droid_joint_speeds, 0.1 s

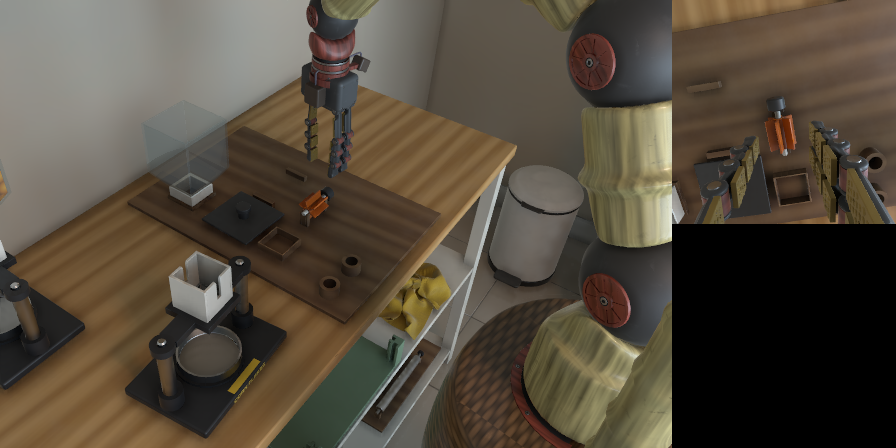R joints 18 29 29 77 0 46 -110, 641 -201 965, -1 1 -100, -100 -2 1, 50. Torso joints 295. Camera -21 565 1674, 48 -59 -65, -74 -67 6

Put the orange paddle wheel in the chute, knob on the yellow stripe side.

[0.13, 0.21, 0.00, -0.17, 0.06, -0.08, -0.55, 0.62, 0.000]
